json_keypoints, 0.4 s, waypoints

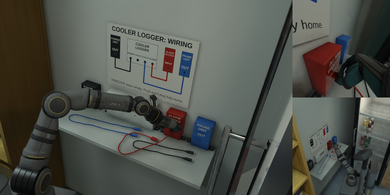R 462 -423 62, 56 -14 -82, -25 -97 -1, 0, tips 15 35 85, 17 46 85, 5 36 59. Base. Camera -459 -454 746, 85 15 -51, 21 -97 7
{"arm": {"points": [395.2, -406.5, 160.1, 464.6, -413.5, 62.0, 459.5, -432.8, 61.8], "thumb": [15.2, 34.7, 85.0], "index": [16.6, 45.6, 85.0], "middle": [5.4, 36.5, 58.8]}, "base": [0.0, 0.0, 0.000]}

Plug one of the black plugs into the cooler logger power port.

{"arm": {"points": [396.5, -448.8, 192.5, 434.4, -424.4, 80.0, 439.8, -457.6, 79.7], "thumb": [14.2, 20.7, 90.3], "index": [14.4, 57.6, 91.2], "middle": [5.4, 36.3, 61.9]}, "base": [0.1, 0.0, 0.000]}
